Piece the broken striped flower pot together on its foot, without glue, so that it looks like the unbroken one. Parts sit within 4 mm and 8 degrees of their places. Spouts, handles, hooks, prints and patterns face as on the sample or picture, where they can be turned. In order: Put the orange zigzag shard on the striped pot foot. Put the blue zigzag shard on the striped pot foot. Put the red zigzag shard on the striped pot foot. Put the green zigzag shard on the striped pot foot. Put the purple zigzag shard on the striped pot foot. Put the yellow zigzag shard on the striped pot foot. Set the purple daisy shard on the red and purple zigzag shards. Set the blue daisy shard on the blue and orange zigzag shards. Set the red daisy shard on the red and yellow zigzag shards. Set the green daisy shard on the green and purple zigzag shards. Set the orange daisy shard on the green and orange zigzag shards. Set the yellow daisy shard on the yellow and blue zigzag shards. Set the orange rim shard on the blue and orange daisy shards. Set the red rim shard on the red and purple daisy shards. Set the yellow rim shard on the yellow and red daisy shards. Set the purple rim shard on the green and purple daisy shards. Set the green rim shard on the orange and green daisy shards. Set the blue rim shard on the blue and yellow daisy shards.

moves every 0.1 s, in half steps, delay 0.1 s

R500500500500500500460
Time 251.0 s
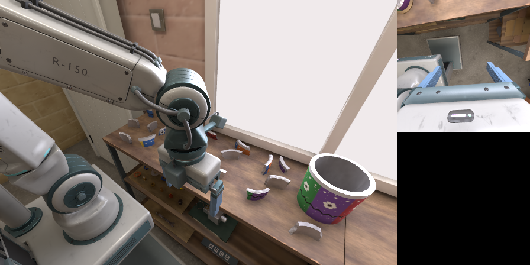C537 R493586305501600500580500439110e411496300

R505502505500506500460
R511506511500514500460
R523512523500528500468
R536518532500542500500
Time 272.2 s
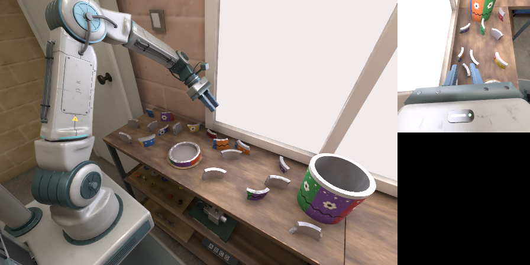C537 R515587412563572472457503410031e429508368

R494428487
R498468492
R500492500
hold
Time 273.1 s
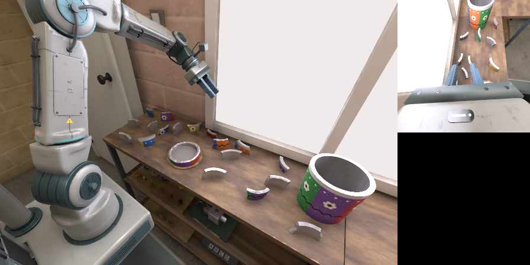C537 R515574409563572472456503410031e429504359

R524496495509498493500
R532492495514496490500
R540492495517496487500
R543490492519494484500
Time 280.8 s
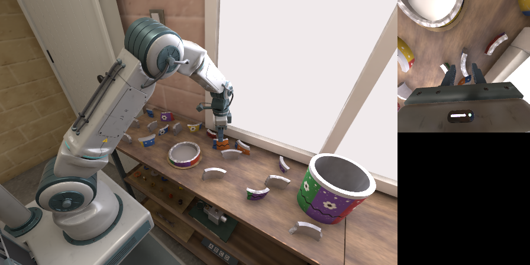C537 R522629407505600499504501600039e477521350

R502544499
R500540500
R501530498
R502518499
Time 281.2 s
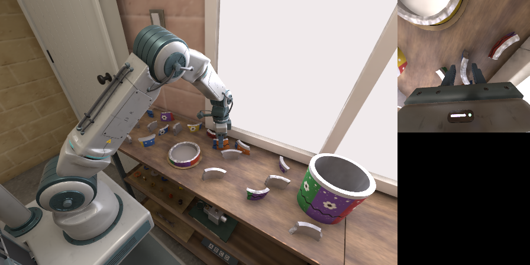C537 R522637407505600498504501600039e479525352

R500508500
hold
hold
hold
R500500500500500500462
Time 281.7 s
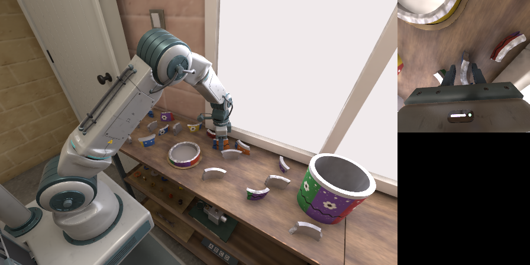C537 R522639407505600498505501600039e479525352

hold
hold
hold
hold
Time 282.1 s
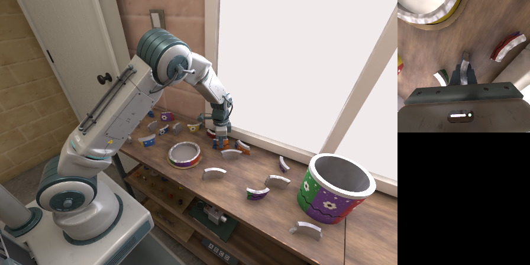C537 R522639407505600498505501600013e479526352

R500496500
R500490500
R498480501500502500500
R491472505500510500500
R483468507500520500500
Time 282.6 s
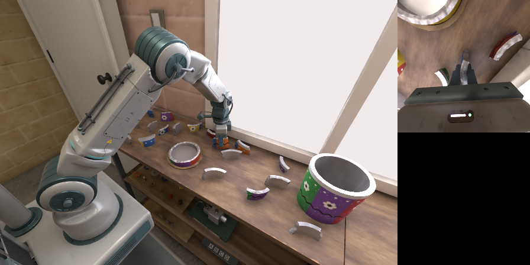C537 R521636407505600498507501600013e478524352

R472470512502534499500
R463472515502546499500
R452472520502556499500
R444472524500566500500
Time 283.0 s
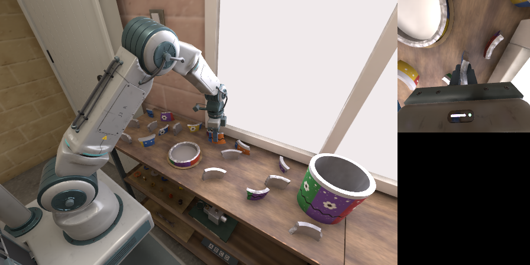C537 R514630410505600498538500592013e470518354

R440474529501572498500
R438480532501574498500
R439482534502576499500
R438486532502576499500
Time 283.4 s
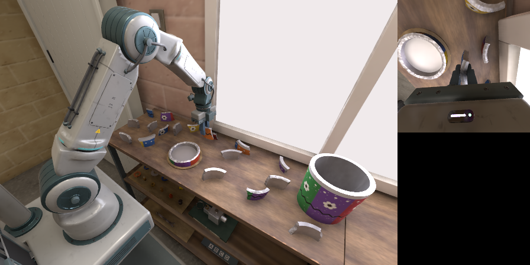C537 R501625417505600497580498559013e460514360

R438488530501574498500
R437488528501574498500
R437492520501576498500
R436496508501576498500
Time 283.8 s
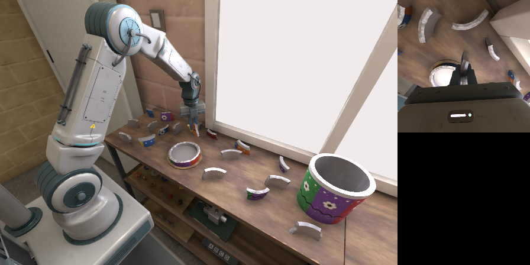C537 R489623422505600496599496515013e452512363

R434498493501576498500
R434502481503576497500
R438506470501572498500
R440510465501566498500
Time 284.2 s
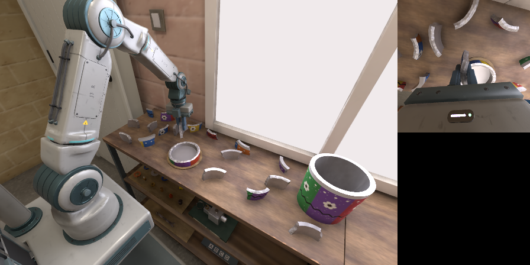C537 R474624419504600496589494455013e439508363

R451514464502556499500
R464516467502544499500
R480516472500528500500
R493514481499516498500
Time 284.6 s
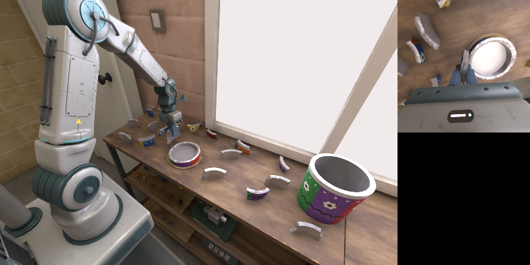C537 R466627413504600496571495430013e435506361

R497510490
R499504496500502500500
hold
R502498499
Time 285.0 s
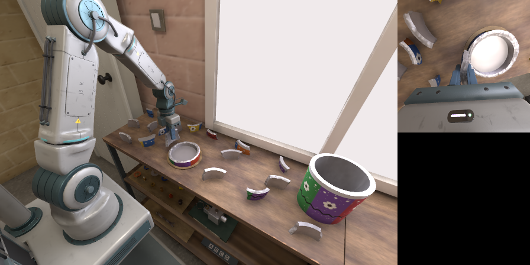C537 R465629411504600496567494426013e434506362

hold
hold
R502500499
R505500496
R509500495
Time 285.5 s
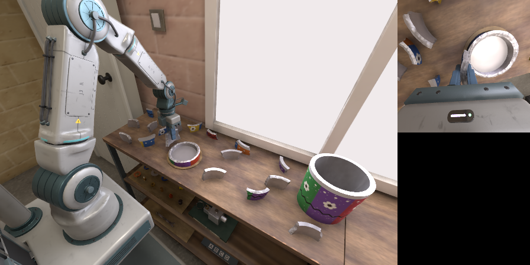C537 R465629411504600496567494426013e434506362

R509500495
R509502495
R509504493
R509506493
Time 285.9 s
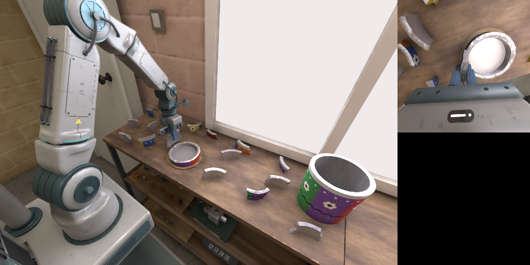C537 R467629410504600496568494426013e435506361

R507506494
R505508495
R503510495
R501510498
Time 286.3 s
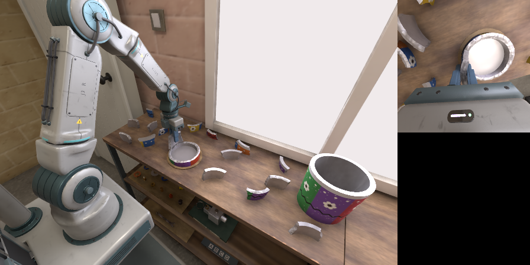C537 R469631409504600496567494426013e436506362

R500510500
R500508500
R500506500
R500504500
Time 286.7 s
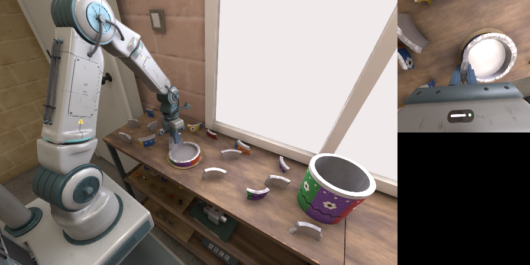C537 R469633409504600495567494426013e437507363

hold
R500500500500500500500
hold
hold
hold
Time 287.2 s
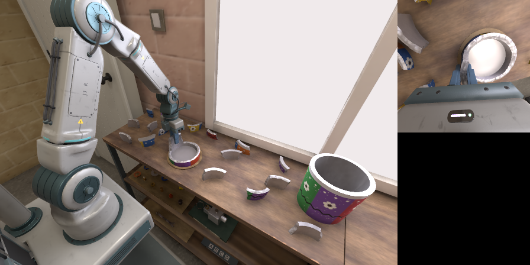C537 R469633409504600496567494426013e437507363

hold
hold
R500500500500500500525
hold
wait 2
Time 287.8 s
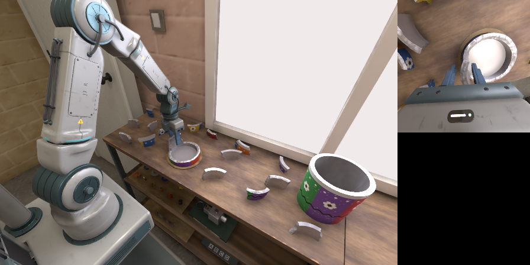C537 R469633409504600496567494426038e437507363

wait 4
R500498500
R500492500
R500482500
R498466501
R499448502
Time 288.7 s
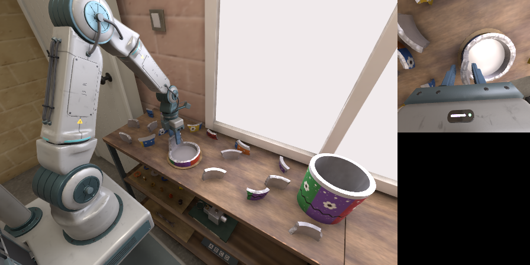C537 R469630409504600496567494426038e435505361

R497440505
R497444505498498501500
R492460515498492501500
R481478528499482502500
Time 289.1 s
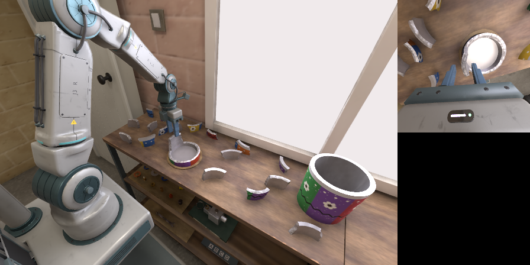C537 R468618410504600495568494427038e432502355

R466492549499468502500
R455502569500456500500
R445508586500446500500
R438512596498438501500
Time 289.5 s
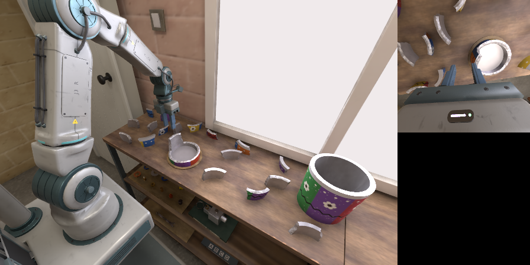C537 R460617421505600496585494447038e432505361

R433514604498434501500
R430514607498432501500
R430516607498432501500
R430516607498432501500
